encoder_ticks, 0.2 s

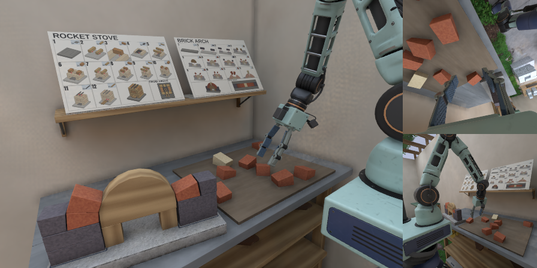R joints 6 20 -24 133 57 46 36, 396 -37 933, 22 43 -87, -92 38 -4, 71. Torso joints 367. Base. Camera -68 524 1222, 81 -51 -27, -54 -84 -5
2115,2281,1779,3563,2701,2568,2452,71,367,0,0,2048

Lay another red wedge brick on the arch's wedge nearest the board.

2164,2364,1743,3504,2706,2608,2383,71,366,0,0,2048
